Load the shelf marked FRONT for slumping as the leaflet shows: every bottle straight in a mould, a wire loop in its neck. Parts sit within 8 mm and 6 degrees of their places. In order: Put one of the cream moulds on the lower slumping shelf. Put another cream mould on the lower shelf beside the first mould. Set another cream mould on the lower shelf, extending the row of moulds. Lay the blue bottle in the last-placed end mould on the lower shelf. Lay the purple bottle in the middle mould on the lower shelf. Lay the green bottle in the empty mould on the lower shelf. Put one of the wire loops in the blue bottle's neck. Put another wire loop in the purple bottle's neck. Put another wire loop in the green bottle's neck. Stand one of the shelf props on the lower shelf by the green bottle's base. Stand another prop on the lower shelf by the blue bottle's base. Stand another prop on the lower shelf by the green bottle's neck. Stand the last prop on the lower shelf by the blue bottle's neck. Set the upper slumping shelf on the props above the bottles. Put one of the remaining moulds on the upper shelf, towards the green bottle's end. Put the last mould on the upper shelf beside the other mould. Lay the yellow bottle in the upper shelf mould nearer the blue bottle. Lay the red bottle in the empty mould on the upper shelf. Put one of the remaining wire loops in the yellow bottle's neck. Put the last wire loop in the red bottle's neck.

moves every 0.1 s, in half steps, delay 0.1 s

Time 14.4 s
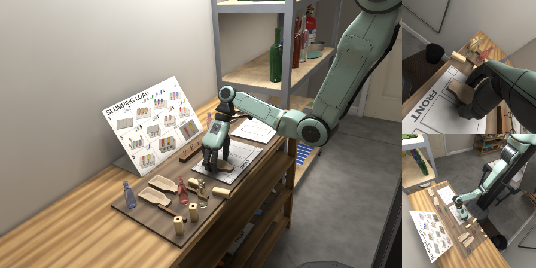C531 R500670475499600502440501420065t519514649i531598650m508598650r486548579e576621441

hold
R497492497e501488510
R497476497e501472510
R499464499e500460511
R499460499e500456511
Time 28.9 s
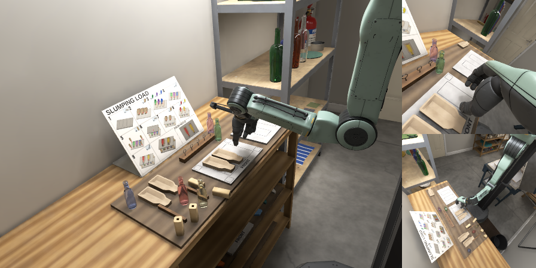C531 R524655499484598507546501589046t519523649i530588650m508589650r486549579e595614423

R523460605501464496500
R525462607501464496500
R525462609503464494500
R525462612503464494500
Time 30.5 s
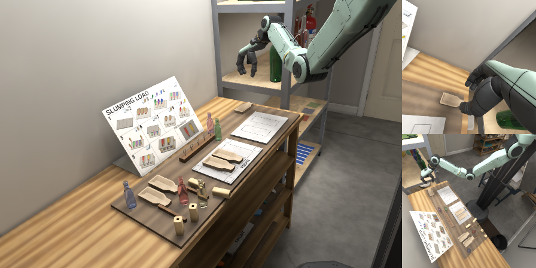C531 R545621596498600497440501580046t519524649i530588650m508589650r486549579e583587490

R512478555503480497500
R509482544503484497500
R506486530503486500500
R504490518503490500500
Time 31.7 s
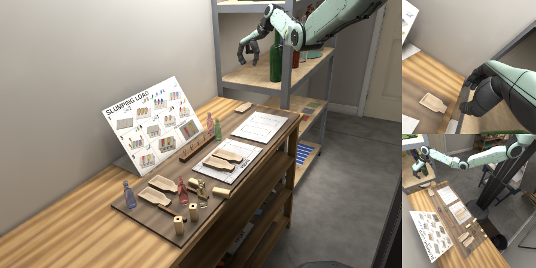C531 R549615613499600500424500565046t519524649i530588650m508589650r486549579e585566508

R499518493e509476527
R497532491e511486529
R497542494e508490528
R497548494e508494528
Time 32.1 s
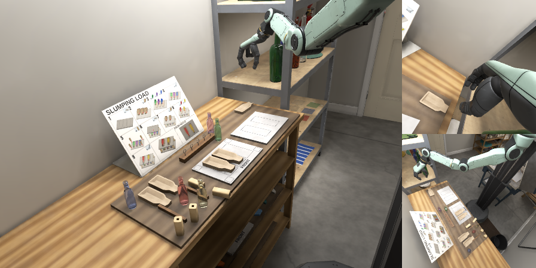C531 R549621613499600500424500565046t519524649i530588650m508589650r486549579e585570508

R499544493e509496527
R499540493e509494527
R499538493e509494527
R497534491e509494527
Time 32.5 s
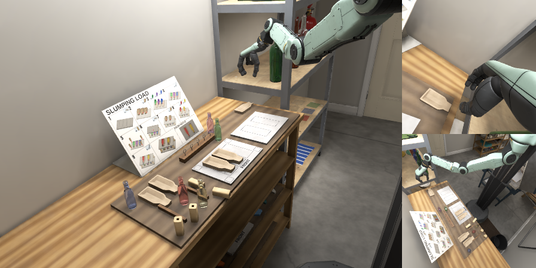C531 R549631614499600500424500565046t519524649i530588650m508589650r486549579e585578508

R497532491e509494527
R497536491e509494527
R499538493e509494527
R499538493e509494527
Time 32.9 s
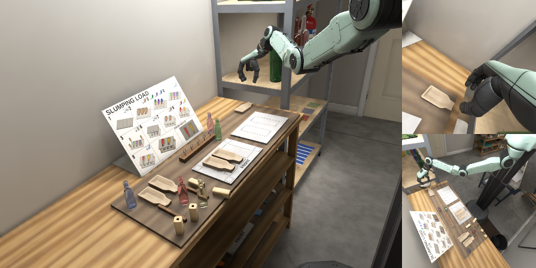C531 R549639613499600500424500565046t519524649i530588650m508589650r486549579e585587508

R499534493e509494527
R499536493e508494526
R499536493e508494526
R499534493e508494526
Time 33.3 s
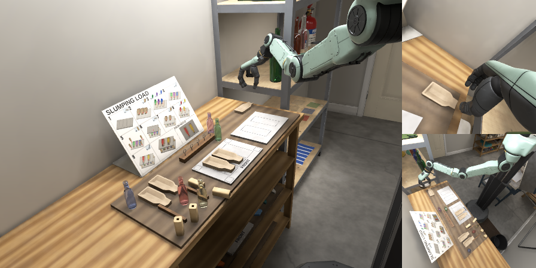C531 R549648613499600500424500565046t519524649i530588650m508589650r486549579e585595508

R497534494e508494526
R497536494e508496526
R499536493e508498526
R499532493e509498524
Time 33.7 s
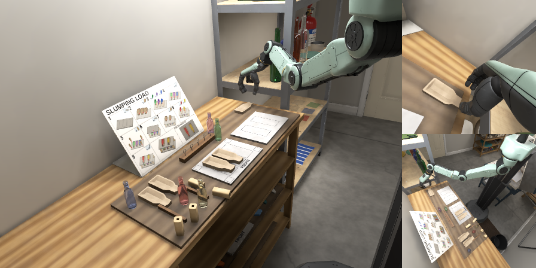C531 R549656613499600500424500565046t519524649i530588650m508589650r486549579e585603508

R499522493e508494526
R499510493e508480526
hold
hold
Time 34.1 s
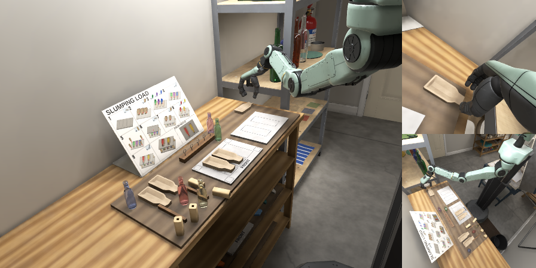C531 R549660613499600500424500565046t519524649i530588650m508589650r486549579e585610509

hold
hold
R497516491
R497532491
R497540491500500497500
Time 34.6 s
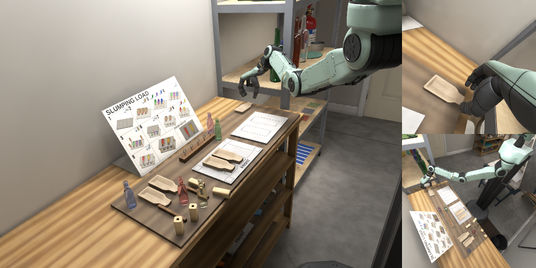C531 R549661613499600500424500565046t519524649i530588650m508589650r486549579e585610508

R497542491
R499534490
R499522490
R499512490
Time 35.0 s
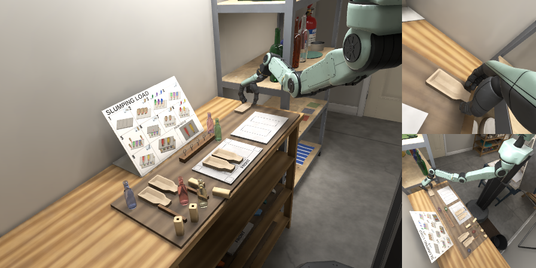C531 R549670613500600499424501565046t519524649i530588650m508589650r486549579e585610508

R499506490
R499504490
hold
hold
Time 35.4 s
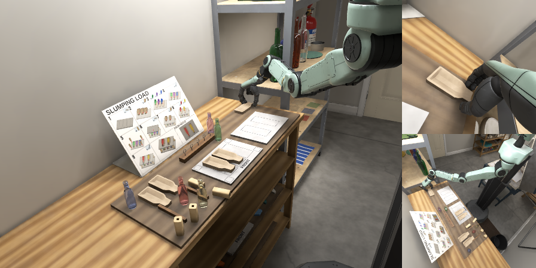C531 R549672613500600500424501565046t519524649i530588650m508589650r486549579e585611508

hold
hold
R499498490
R499496490
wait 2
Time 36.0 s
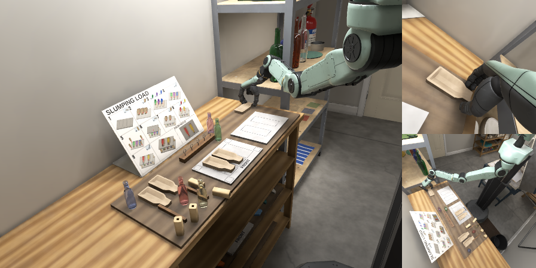C531 R549672613500600500424500565046t519524649i530588650m508589650r486549579e585611508

hold
Rt500504500i500496500m500496500
Rt500505500i500495500m500495500
Rt500505500i500495500m500495500
Rt500505500i500495500m500495500
Rt500504500i500495500m500495500
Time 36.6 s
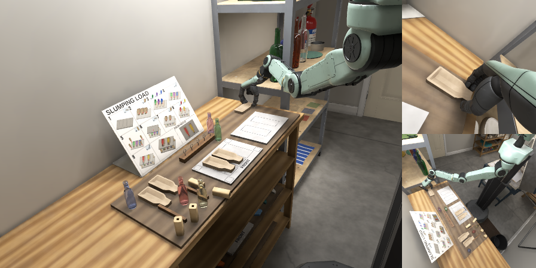C531 R549672613500600500424501565037t519528649i530584650m508584650r486549579e585611508

Rt500504500i500495500m500495500
Rt500499500i500499500m500495500
Rt500502500i500498500m500499500
Rt501515496i499493498m500494497r500500499
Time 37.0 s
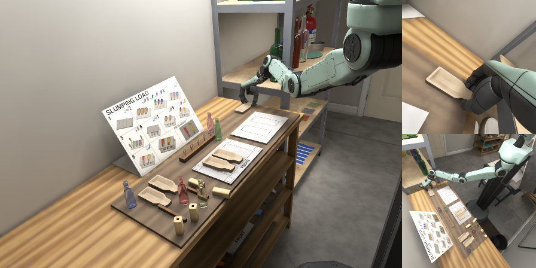C531 R549672613500600500424500565031t519530649i530580650m508579650r486549579e585611508

Rt503530491i499486496m499489495r500500496
Rt504538486i498482494m499483493
R499498490i498482494r500500496
Ri498481494m499482493r500500497
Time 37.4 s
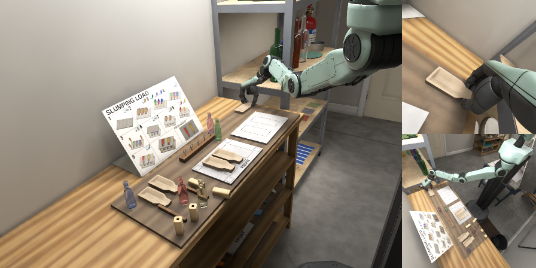C531 R549672613500600500424501565027t519533648i531579650m508579650r486549576e585611508

Rt504533489i498483495m499484494r500500497
R499498490t503526492i499486496m499487495r500501497
Ri498487496r500501497
Rt503526492r500501497
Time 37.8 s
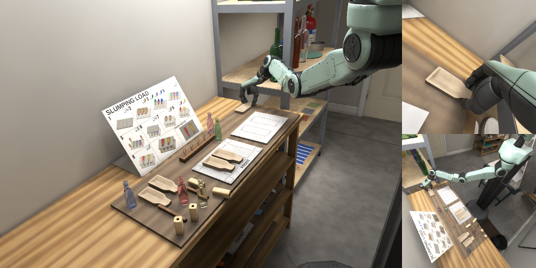C531 R549672613500600500424500565027t519532649i531579650m508579650r486549572e585611508

Rr500501497
hold
R499496490
R499488490m500488495r500501499e508446526
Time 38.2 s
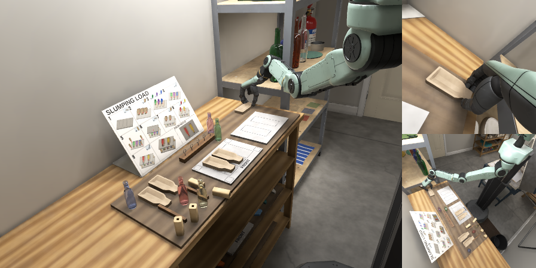C531 R549672613500600500424500565027t519532649i530579650m508578650r486550569e585611508

R499476490e509430527
R497462491e508420528
R499452490e508420526
R499444490t503529491i499485496m499486495e508418526
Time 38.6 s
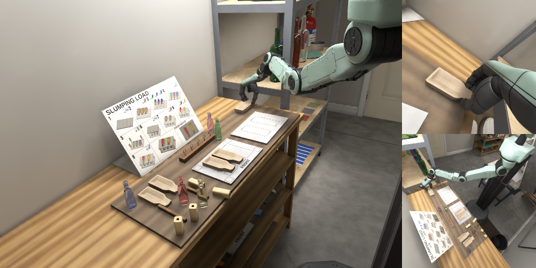C531 R549667613500600500424501565027t519532649i530579650m508578650r486551568e585606508

R497446491t503533489i499483495m499485494e509416527
R499454493t504535487i498482494m499484493e508414528
R499454493t504536487m499483493e509414527
R497452494501498501500i498482494e509414527
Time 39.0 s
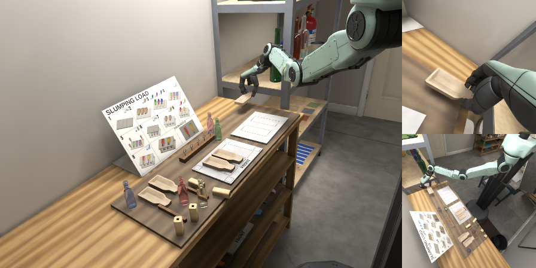C531 R549657613500600499424501565027t519533649i531579650m508578650r486551568e585598507

R497454494e508416528
R500458494e508418528
R497460494e508420528
R497464494e508422528
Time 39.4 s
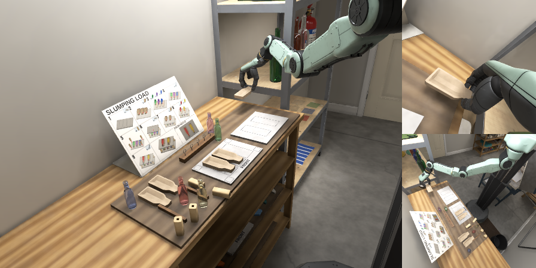C531 R550648613500600500424500565027t519532649i531578650m508578649r486551568e585590508

R497464494503500500500e509424527
R497458494e509420527
R497452494e508414528
R499448496e509412530
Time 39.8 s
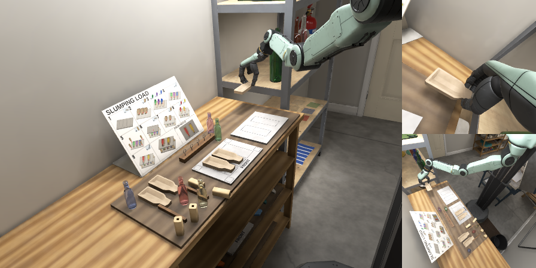C531 R549641613500600500424500565027t519532649i531578650m508578649r486551568e585583507

R499448496e509414530
R499452496e509416530
R499452496e509416530
R497454497e509416530
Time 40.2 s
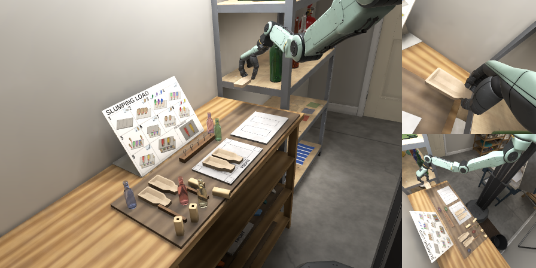C531 R549633613500600500424500565027t519532649i531578650m508578649r486551568e585574507

R497460497e509416530
R497472497e509422530
Re509434530
R497486494
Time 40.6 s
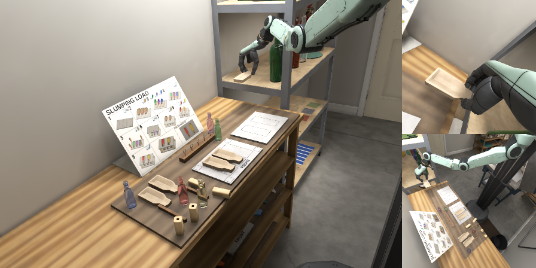C531 R549627613500600500424501565027t519532649i531578650m508578649r486551568e585567508

hold
hold
hold
R496494482503504500500
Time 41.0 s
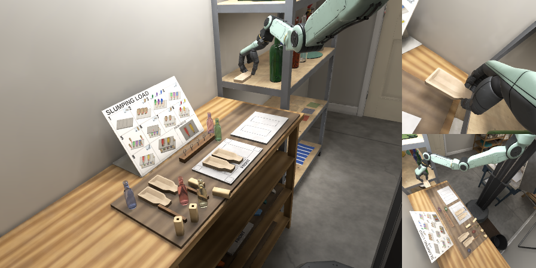C531 R549627613500600499424501565027t519532649i531578650m508578649r486551568e585567507

R492498469503510500500
R489498463503512500500
R490500457500514500500
R490510449497516500500
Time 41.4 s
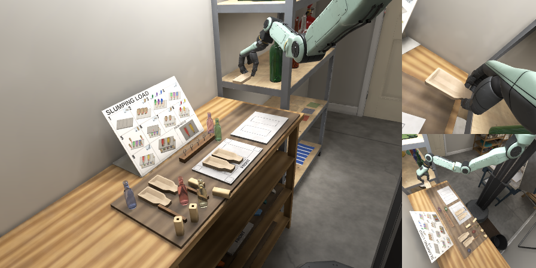C531 R549627609500600501428500570027t519532649i531578650m508578649r486551568e584576501

R488508447500518500500
R487508443500520500500
R486512430499524499500
R483512425499528499500
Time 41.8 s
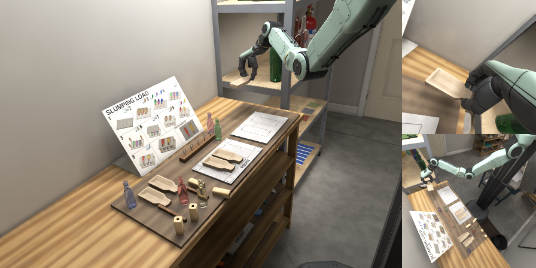C531 R547629597500600501439500579027t519532649i531578650m508578649r486551568e583588489

R480514413499530499500
R476516401500534500500
R475518391499538501500
R474518384497542500500
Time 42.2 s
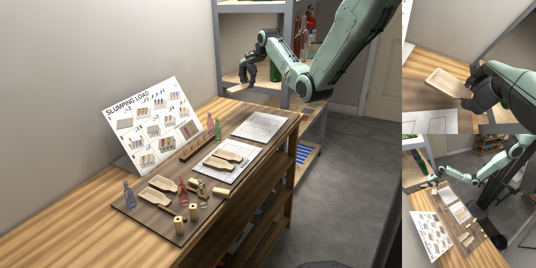C531 R544632578500600501460499592027t519532649i531578650m508578649r486551568e582601470

R474520381499544499500
R474522381499542499500
R473522379496542499500
R473524379496544499500
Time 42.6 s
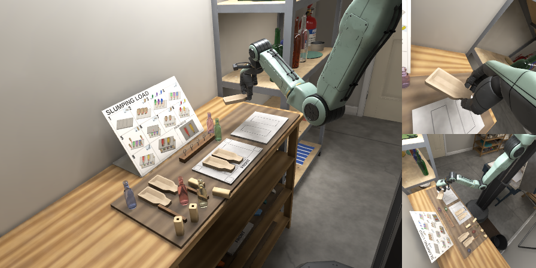C531 R539636553500600501492499600027t519532649i531578650m508578649r486551568e583610448

R473528379499544499500
R474532381499542499500
R473536382497542500500
R474544384496542499500
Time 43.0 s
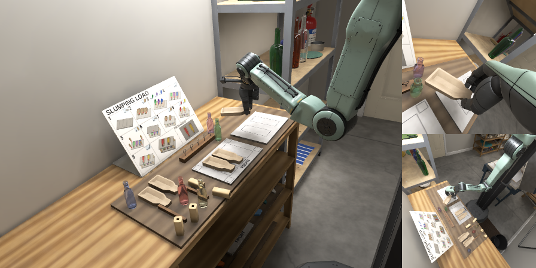C531 R535641526500600501525498597027t519532649i531578650m508578649r486551568e586613433

R475552391496540499500
R478558405497534500500
R482560423497526500500
R487556449496518499500
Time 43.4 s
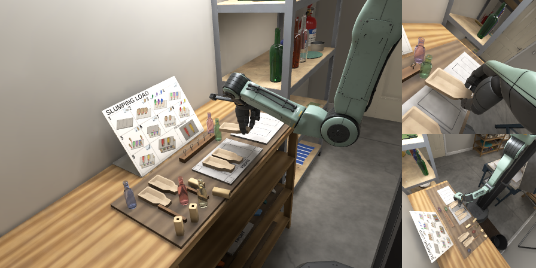C531 R530651503501600501553499585027t519532649i531578650m508578649r486551568e588614427

R492546472494510500500
R495532486496506501500
R497522491
R497514494
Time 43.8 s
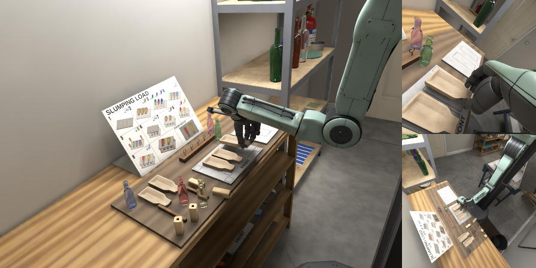C531 R529661495501600500561500579027t519532649i531578650m508578649r486551568e588614427

R497510497
hold
R497504497
hold
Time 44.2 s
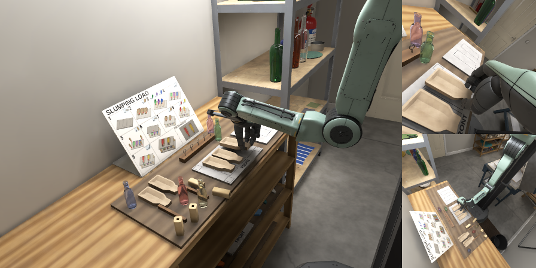C531 R529663495501600499561500579027t519532649i531578650m508578649r486551568e588614427

R499502499
hold
hold
R499514496504502504500
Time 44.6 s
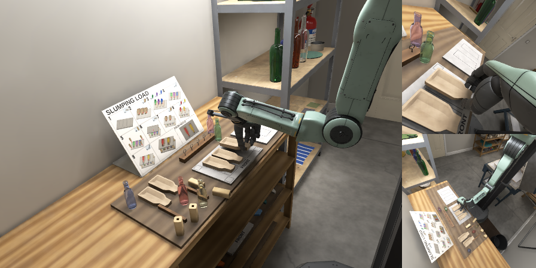C531 R529663495501600499561500579027t519532649i531578650m508578649r486551568e588614427

R500528494505504509500
R502528493504504507500t505536486i497481493
R499520496504502504500
R497516497
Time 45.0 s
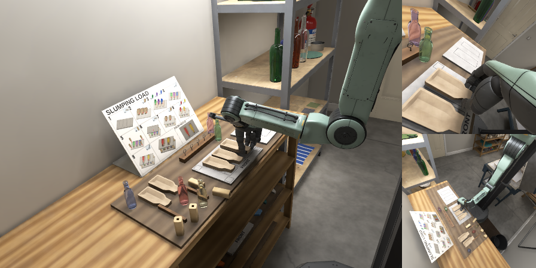C531 R529667495496600502563501578027t519533649i530578650m508578649r486551568e590614425

R499512499
hold
hold
R497502497
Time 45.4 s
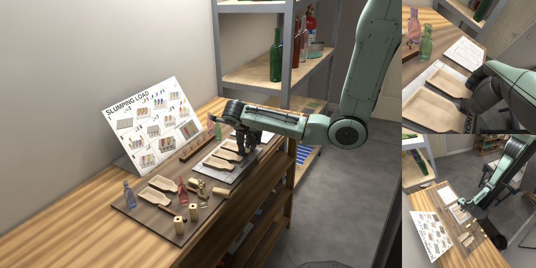C531 R529669495496600503563501578026t519533648i530579650m508578649r486551568e591614425

hold
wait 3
R496504499
hold
hold
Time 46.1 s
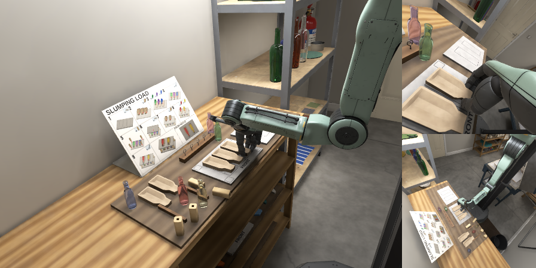C531 R529670495496600503563501578026t519533648i529579650m508578649r486551568e591614425

Rt503527491i499485495m500488495
Rt501510498i500495499m500496499
Rt500499500i500501500m499500500
Rm500501500
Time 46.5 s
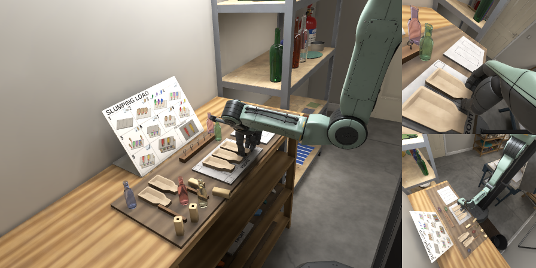C531 R529670495496600503563501578028t519532649i530579650m508579650r486551568e591614425

Ri500501500m500501500
Rt500500499i500501500m500501500
Rt500498500i500503500m500503500
Rt500495500i500506500m500506500r500499503
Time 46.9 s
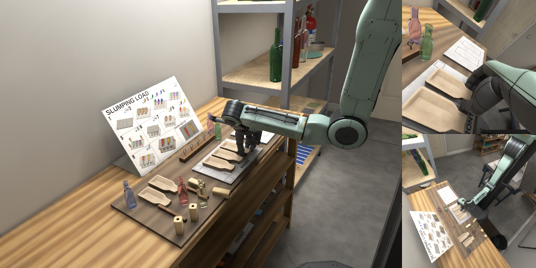C531 R529670495496600503563501578032t519530648i530581650m508581650r486551568e591614425

Ri500504500m500507500r500498507
Rt500498500i501502500r500497508
Rm501504500r500498508
Rt500501500
